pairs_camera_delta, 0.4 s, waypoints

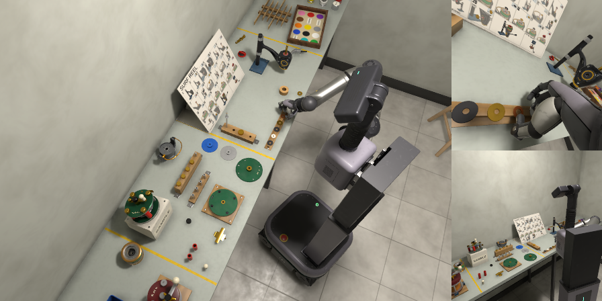R 286 -181 1812, -18 57 80, -47 -76 44, 21, tips 13 16 90, 14 63 92, 5 36 63, -8 34 55. Base. Camera 1515, 0 -50 -87

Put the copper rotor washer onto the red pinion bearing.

position x=+0 y=+10 z=+18 grip=+1 thumb thumb_x=+0 thumb_y=+0 thumb_z=+0 index index_x=+0 index_y=+0 index_z=+0 middle middle_x=+0 middle_y=+0 middle_z=+0 ring ring_x=+0 ring_y=+0 ring_z=+0 | base forward=+0 left=+0 turn_left=+0.0
